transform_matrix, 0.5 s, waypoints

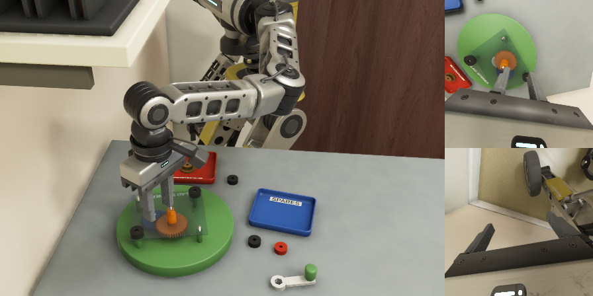R 42 -272 459, 0 0 -100, 0 100 0, 110. L 479 534 964, 0 1 -100, 89 46 0, 37. Base. Camera 661 1136 1532, -37 -73 -58, -89 45 0
right matrix: -1.000 0.001 0.000 0.042 0.001 1.000 0.002 -0.272 0.000 0.002 -1.000 0.459; gripper: 0.110
left matrix: -0.459 0.889 0.002 0.479 0.889 0.459 0.005 0.534 0.004 0.004 -1.000 0.964; gripper: 0.037
base: 0.000 0.000 0.000

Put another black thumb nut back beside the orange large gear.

left matrix: -0.983 0.184 -0.004 0.359 0.184 0.983 -0.001 0.574 0.004 -0.002 -1.000 0.965
